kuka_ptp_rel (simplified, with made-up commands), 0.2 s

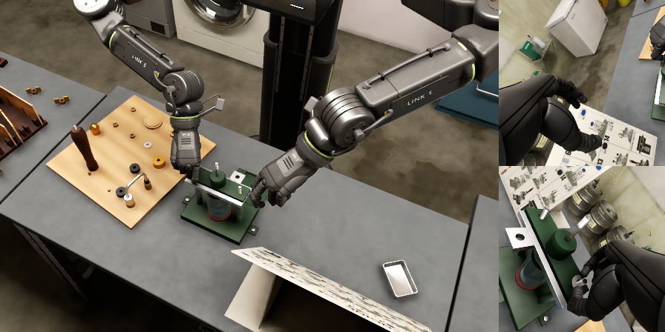R joints 64 33 -91 107 34 -59 57, 490 -19 156, 0 0 -100, 87 50 0, 8, tips 14 24 91, 15 52 92, 5 38 54, -9 35 48, -18 34 44. L joints 114 54 -123 101 99 -37 3, 558 205 321, 0 0 -100, -76 64 0, 50, tips 12 -8 104, 20 -70 106, 5 -71 105, -8 -34 56, -18 -33 50. Torso joints 805. Base. Camera 964 340 985, -53 -25 -81, -45 89 2

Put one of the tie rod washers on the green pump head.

R: PTP_REL {A1 -0.14, A2 0.00, A3 -0.03, A4 -0.19, A5 -0.12, A6 0.19, A7 -0.06}
R: GRIP(5.8)
R: SET_thumb({thumb_x -0.4, thumb_y -2.9, thumb_z 0.5})
R: SET_index({index_x -0.8, index_y 3.7, index_z 0.6})
L: GRIP(49.6)
